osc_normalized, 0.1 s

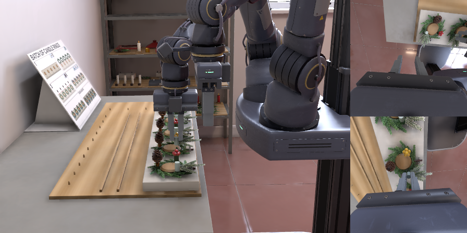R 373 218 89, 0 -1 -100, -100 2 0, 11. L 306 419 199, 0 0 -100, 0 -100 0, 34. Base. Camera 373 1280 459, 0 -96 -29, -100 0 -2

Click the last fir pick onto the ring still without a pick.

[0.000, 0.001, -0.012, -0.001, 0.002, 0.014, 0.86, 0.000, 0.000, 0.000, 0.000, 0.000, 0.000, 0.37, 0.000, 0.000, 0.000]
